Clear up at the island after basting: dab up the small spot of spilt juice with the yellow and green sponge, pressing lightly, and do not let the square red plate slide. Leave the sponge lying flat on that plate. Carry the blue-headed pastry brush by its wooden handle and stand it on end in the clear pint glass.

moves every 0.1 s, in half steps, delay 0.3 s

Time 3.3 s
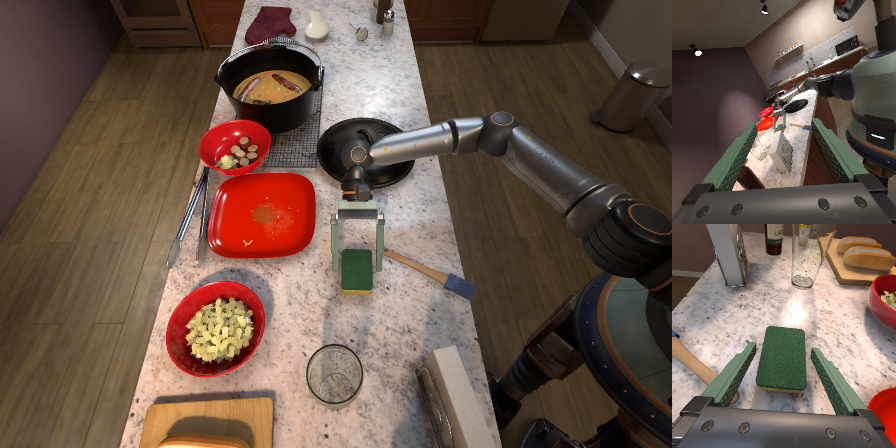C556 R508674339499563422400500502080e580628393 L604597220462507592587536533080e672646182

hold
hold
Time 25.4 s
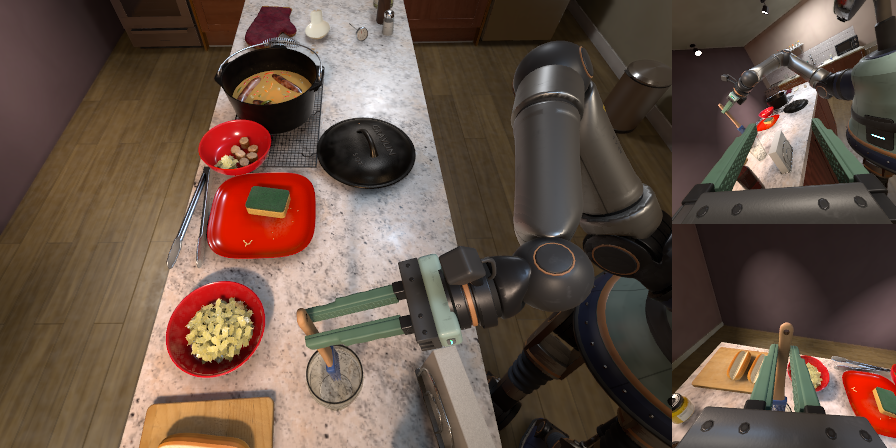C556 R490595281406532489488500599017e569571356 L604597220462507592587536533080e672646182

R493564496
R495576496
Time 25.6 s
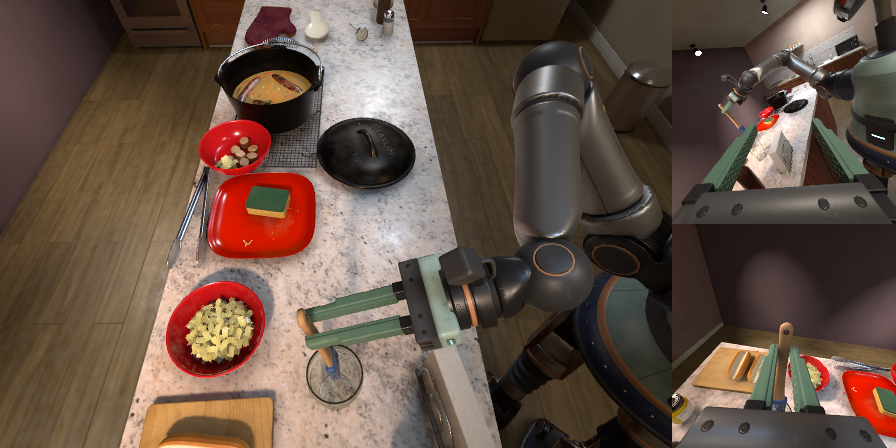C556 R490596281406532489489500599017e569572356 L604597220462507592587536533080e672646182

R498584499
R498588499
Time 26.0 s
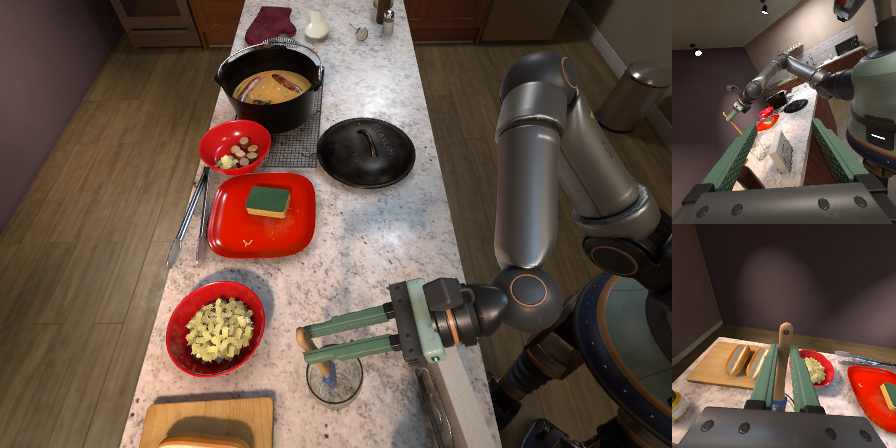C556 R489612281406532489489500599017e563576354 L604597220462507592587536533080e671646182

R501562498
R500546500
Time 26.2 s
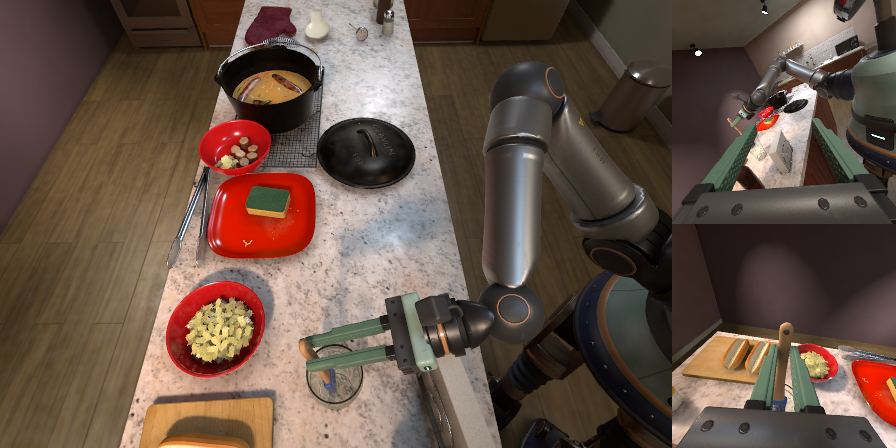C556 R489619281406532489489500599017e561578354 L604597220462507592587536533080e672646182

R500530500e492506491
R500516500e497500495
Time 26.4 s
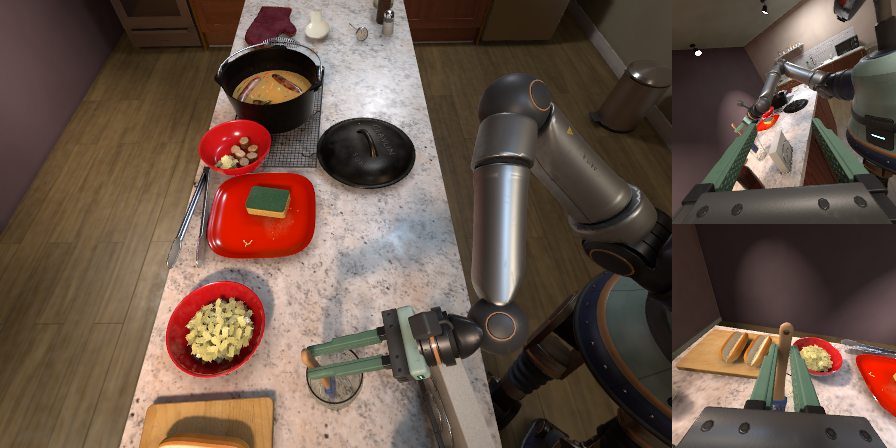C556 R489628280406532489489500599017e558580352 L604597220462507592587536533080e672646182

R500510500e499500498
hold
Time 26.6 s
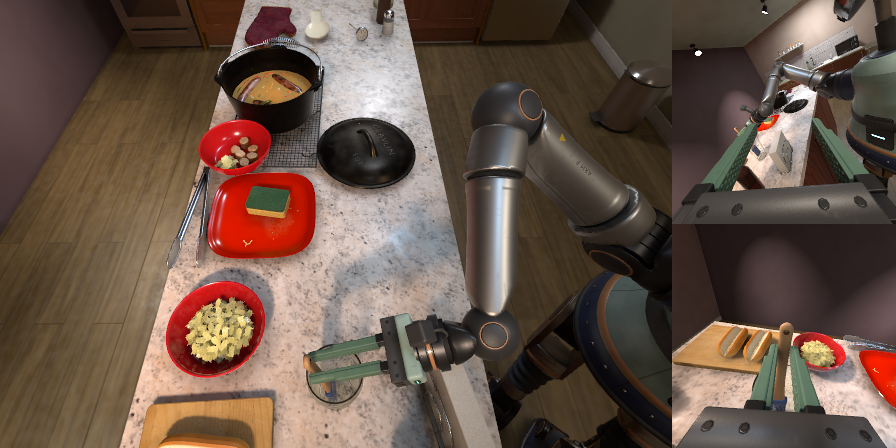C556 R489633280406532489489500599017e556582351 L604597220462507592587536533080e672646182

hold
hold
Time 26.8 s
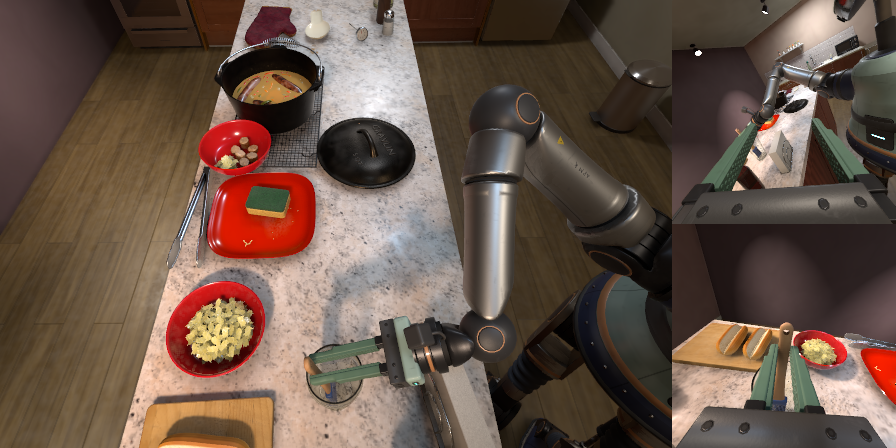C556 R489635280406532489489500599017e556582350 L604597220462507592587536533080e671646182

R500498500500500500540
R500500500500500500540
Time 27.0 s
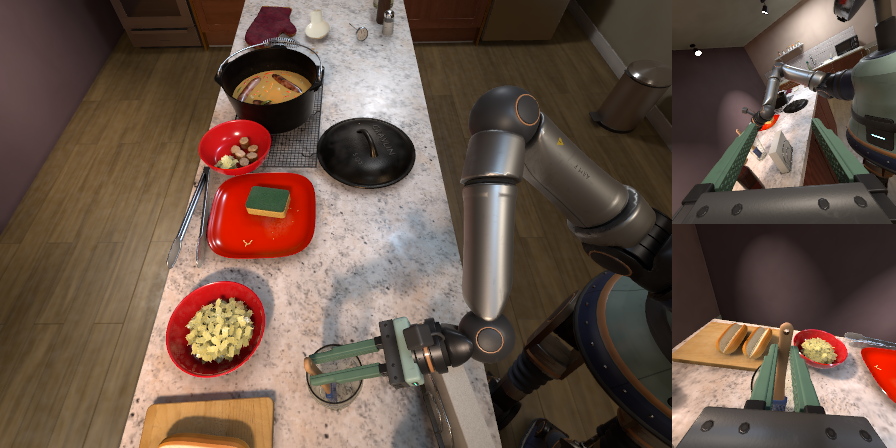C556 R489636281406533489489500599017e556582350 L604597220462507592587536533080e671646182

R500500500500500500540
R500500500500500500540
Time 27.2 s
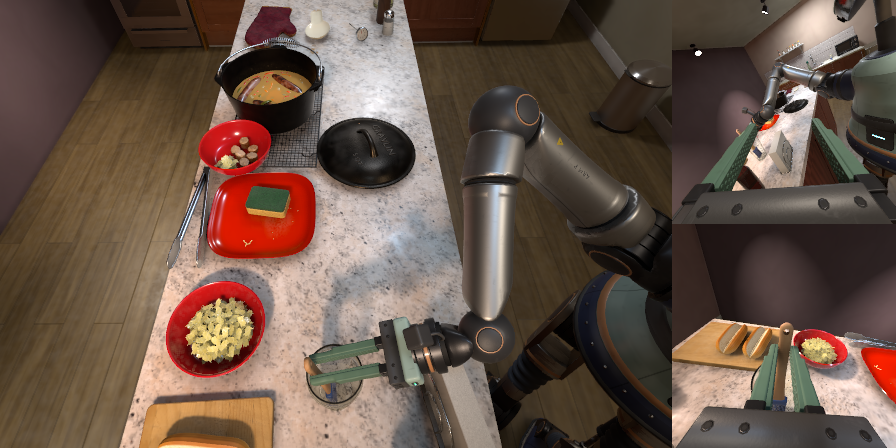C556 R489636281406533489489500599017e556582350 L604597220462507592587536533080e671646182

R500500500500500500540
R500500500500500500533
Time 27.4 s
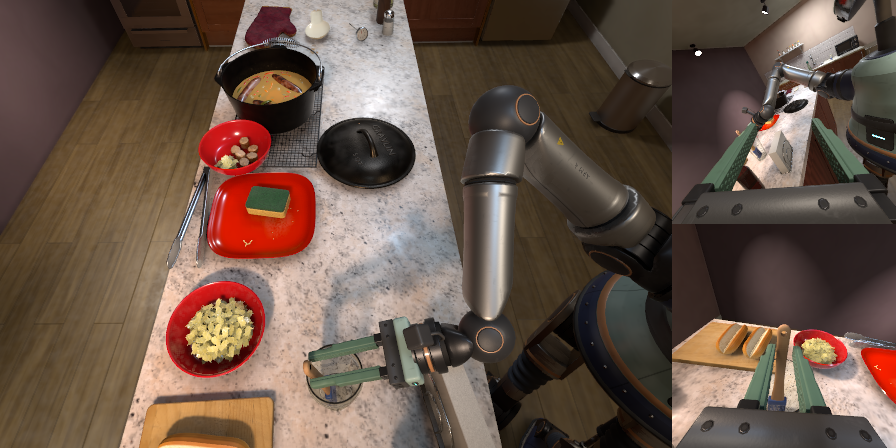C556 R489636280406533489489500599029e556582350 L604597220462507592587536533080e671646182

hold
hold
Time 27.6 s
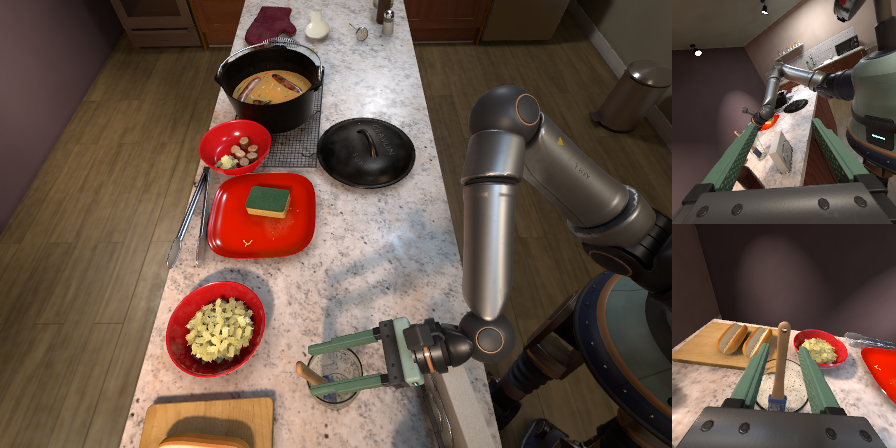C556 R489636280406533489489500599047e556582350 L604597220462507592587536533080e671646182

hold
hold
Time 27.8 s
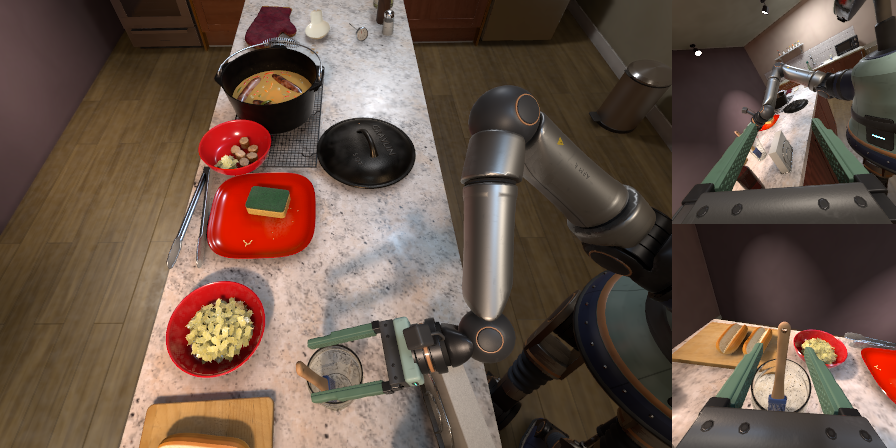C556 R489636280406533489489500599065e556582350 L604597220462507592587536533080e671646182

R502500501
R510496503
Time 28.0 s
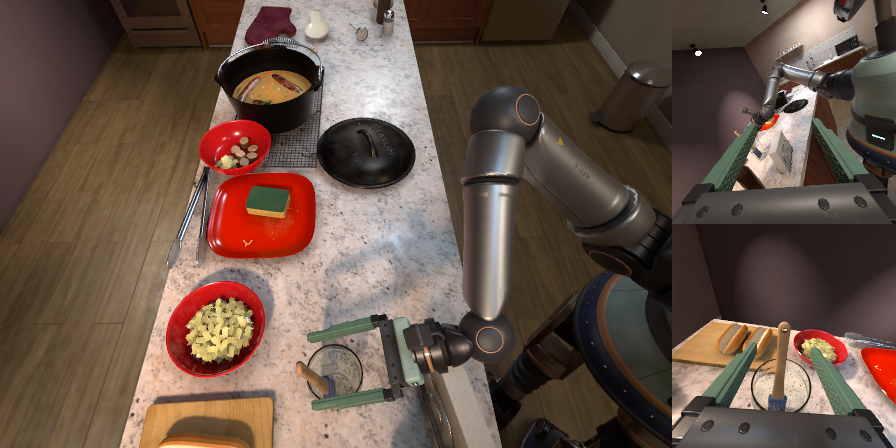C556 R489636280406533489489500599080e556582350 L604597220462507592587536533080e671646182

R520492504
R534484504
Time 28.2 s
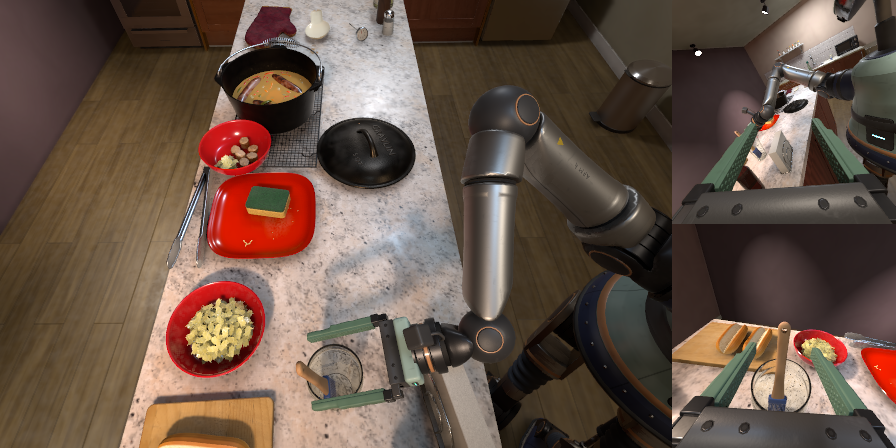C556 R489636280406533489489500599080e556582350 L604597220462507592587536533080e671646182

R550474506
R566468509
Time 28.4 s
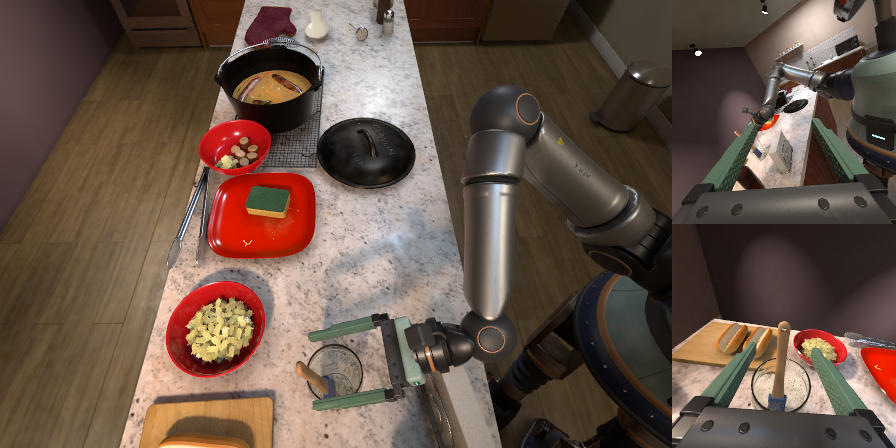C556 R491635281406533489489500599080e556582350 L604597220462507592587536533080e671646182

R574466511
R568466509
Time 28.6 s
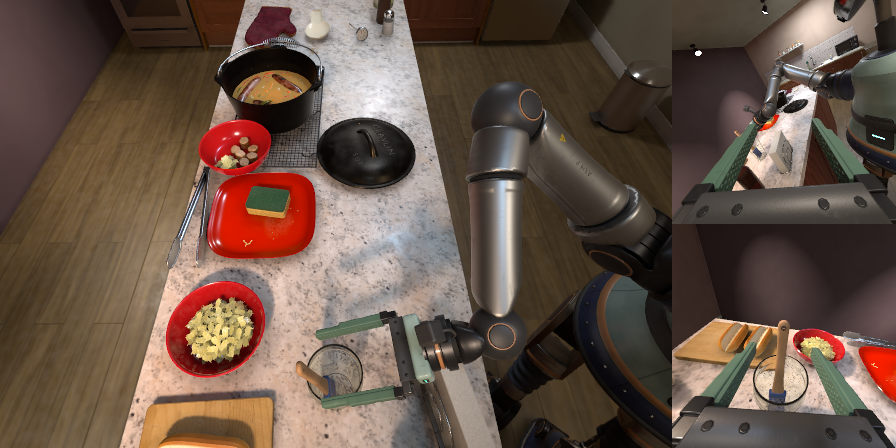C556 R494634281406533489489500599080e557581351 L604597220462507592587536533080e671646182

R558470509e526474505
R540480505e520478502
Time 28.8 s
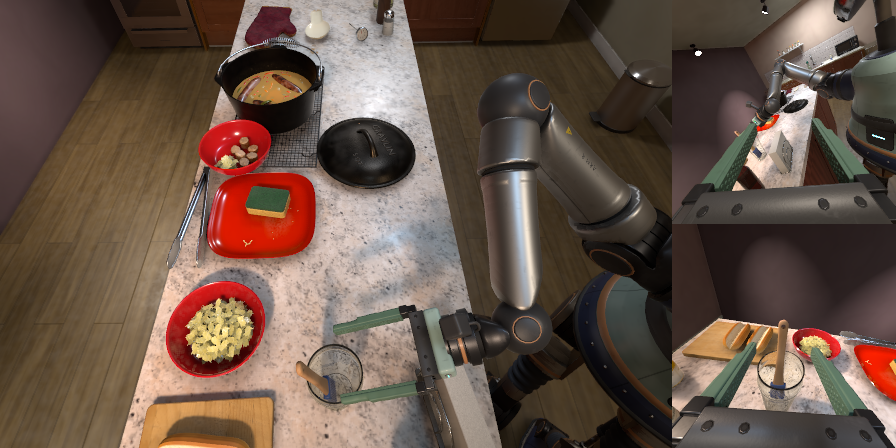C556 R501630282406533489488500599080e559580353 L604597220462507592587536533080e671646182

R524490503
R510496501
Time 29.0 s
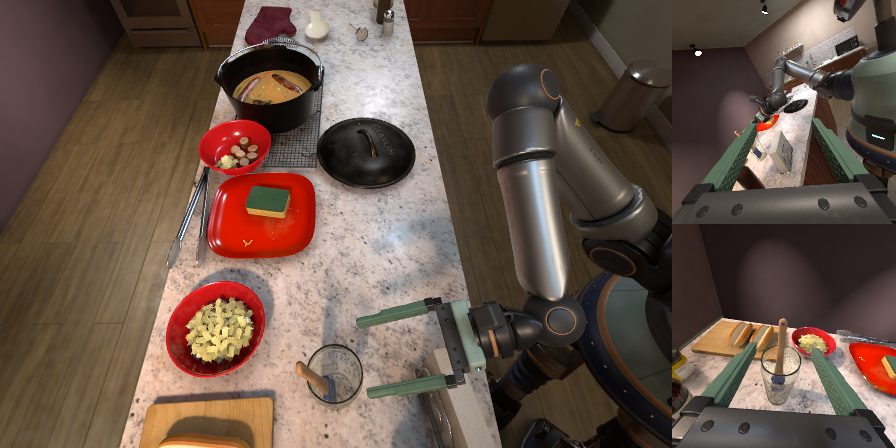C556 R509626283406533489488500599080e562577355 L604597220462507592587536533080e671646182

hold
R500500500
